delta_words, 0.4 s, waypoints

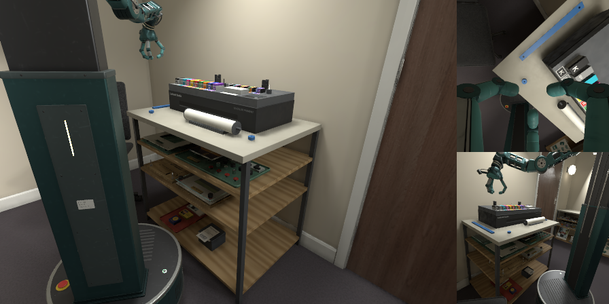R -419 47 1438, 10 99 3, 91 -8 -42, 48, tips 0 -32 137, 28 16 136, -28 16 137. Base. Camera 1107, 1 38 92, 100 -2 0

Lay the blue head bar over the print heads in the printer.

R right 2 tipaway 0 open 1t500499500i501500500m499500500 B579494404
